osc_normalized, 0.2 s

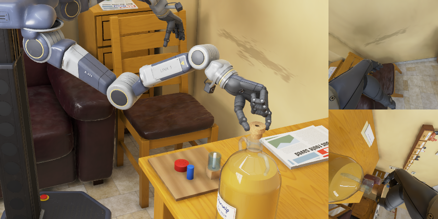R 686 -598 344, 7 -84 -54, 100 9 0, 22, tips 16 21 124, 16 71 125, 7 45 62, -10 43 56, -22 41 51. L 520 235 271, 3 -5 -100, -63 -77 2, 96, tips 15 12 123, 21 -106 124, 4 -106 125, -13 -107 122, -28 -104 102. Base. Camera 398 -1660 950, 4 88 -47, 100 -3 2

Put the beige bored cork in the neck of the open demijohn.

[0.001, 0.009, -0.012, -0.002, 0.032, 0.000, 0.87, 0.000, 0.000, 0.000, 0.000, 0.000, 0.000, 0.000, 0.000, 0.000, 0.000, 0.000, 0.000, 0.000, 0.000, 0.000, 0.000, 0.000, 0.000, 0.000, 0.000, 0.000, -1.00, 0.000, 0.000, 0.000, 0.000, 0.000, 0.000, 0.000, 0.000, 0.000, 0.000, 0.000, 0.000, 0.000, 0.000, 0.000, 0.000, 0.000, 0.000]
